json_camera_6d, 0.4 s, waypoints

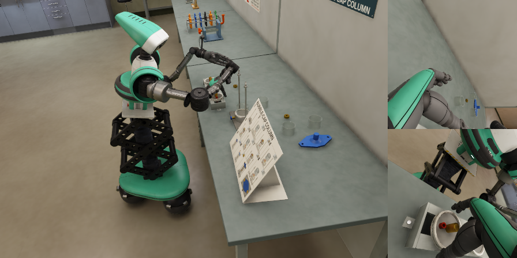R 136 -206 1770, 12 69 71, -98 -1 18, 96, tips 15 -10 124, 24 103 125, 7 104 125, -10 40 66, -21 39 60. L 179 -457 1872, 41 46 -79, -87 -5 -48, 96, tips 15 12 123, 21 -106 124, 4 -106 125, -13 -107 122, -28 -104 102. Base. Camera 1740, -11 -81 -58
{"right": {"position": [0.136, -0.206, 1.770], "rotation": [-0.134, 0.723, -0.678, -0.983, -0.013, 0.181], "gripper": 0.096, "thumb": [0.015, -0.010, 0.124], "index": [0.024, 0.103, 0.125], "middle": [0.007, 0.104, 0.125], "ring": [-0.010, 0.040, 0.066], "little": [-0.021, 0.039, 0.060]}, "left": {"position": [0.179, -0.457, 1.872], "rotation": [0.260, -0.886, -0.384, -0.873, -0.047, -0.485], "gripper": 0.096, "thumb": [0.015, 0.012, 0.123], "index": [0.021, -0.106, 0.124], "middle": [0.004, -0.106, 0.125], "ring": [-0.013, -0.107, 0.122], "little": [-0.028, -0.104, 0.102]}, "base": [0.000, 0.000, 0.000]}

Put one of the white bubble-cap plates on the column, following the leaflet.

{"right": {"position": [0.136, -0.206, 1.770], "rotation": [-0.134, 0.723, -0.678, -0.983, -0.012, 0.182], "gripper": 0.079, "thumb": [0.015, 0.004, 0.125], "index": [0.024, 0.093, 0.125], "middle": [0.007, 0.093, 0.125], "ring": [-0.010, 0.040, 0.065], "little": [-0.021, 0.039, 0.059]}, "left": {"position": [0.179, -0.457, 1.872], "rotation": [0.259, -0.886, -0.384, -0.874, -0.046, -0.484], "gripper": 0.096, "thumb": [0.015, 0.012, 0.123], "index": [0.021, -0.106, 0.124], "middle": [0.004, -0.106, 0.125], "ring": [-0.013, -0.107, 0.122], "little": [-0.028, -0.104, 0.102]}, "base": [0.000, 0.000, 0.000]}
